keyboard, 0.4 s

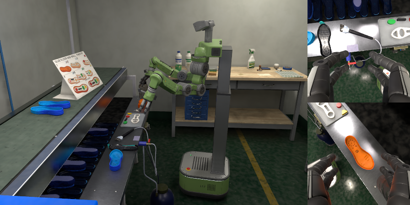R -81 692 2464, -32 87 -38, -76 0 65, 104, tips 18 -60 147, 18 60 147, -18 60 147, -18 -60 147. L -75 660 1736, -36 93 9, 23 0 97, 45, tips 18 31 146, 18 -30 147, -18 -30 147, -18 30 147. Base. Camera 869, 0 33 94, 100 1 0

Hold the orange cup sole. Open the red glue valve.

R> f32 L> f33 x1
